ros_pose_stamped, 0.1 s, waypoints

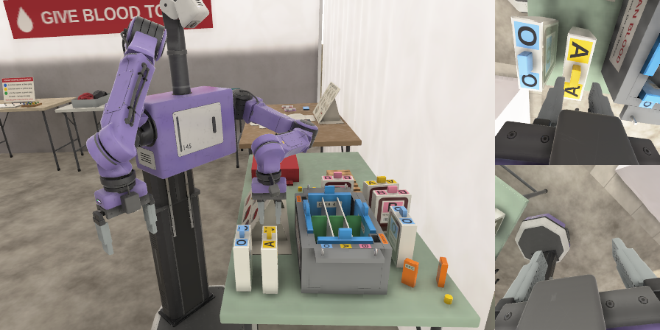R 374 -407 323, 0 0 -100, 0 -100 0, 94. L 450 -24 224, 0 1 -100, 77 63 0, 36. Base. Camera 1016 -671 724, -66 66 -36, 72 69 -5
right_pose: {position: {x: 0.3739, y: -0.4066, z: 0.3231}, orientation: {x: -1.000, y: 0.000, z: -0.001, w: 0.000}}
right_gripper: {position: 0.0940}
left_pose: {position: {x: 0.4503, y: -0.0238, z: 0.2242}, orientation: {x: -0.429, y: -0.904, z: -0.002, w: 0.003}}
left_gripper: {position: 0.0362}
base: {forward: 0.0000, left: 0.0000, turn_left: 0.000}

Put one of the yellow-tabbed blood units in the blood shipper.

right_pose: {position: {x: 0.3732, y: -0.4061, z: 0.3237}, orientation: {x: -1.000, y: 0.000, z: -0.001, w: 0.000}}
left_pose: {position: {x: 0.4505, y: -0.0279, z: 0.2204}, orientation: {x: -0.425, y: -0.905, z: -0.002, w: -0.002}}
